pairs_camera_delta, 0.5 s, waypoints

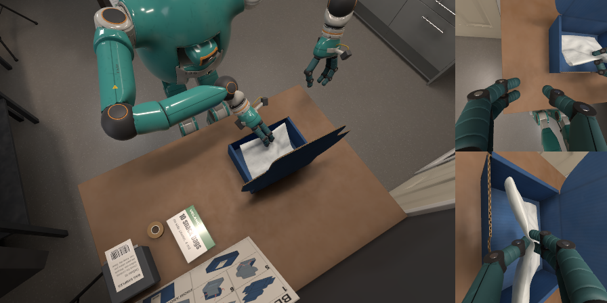R 135 -38 800, 60 63 50, 36 34 -87, 0, tips 0 -7 147, 12 4 147, -12 5 147. L 306 -242 802, -3 71 70, -90 29 -33, 35, tips 0 27 146, 12 -26 147, -12 -25 147. Base. Camera 808, 1 -40 -92

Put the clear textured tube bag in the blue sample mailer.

R: position x=+4 y=+9 z=+0 grip=+1 thumb thumb_x=+0 thumb_y=+15 thumb_z=-7 index index_x=+0 index_y=-10 index_z=-4 middle middle_x=+0 middle_y=-10 middle_z=-4 | L: position x=+0 y=+0 z=+0 grip=+1 thumb thumb_x=+0 thumb_y=+0 thumb_z=+0 index index_x=+0 index_y=+0 index_z=+0 middle middle_x=+0 middle_y=+0 middle_z=+0 | base forward=+0 left=+0 turn_left=+0.0
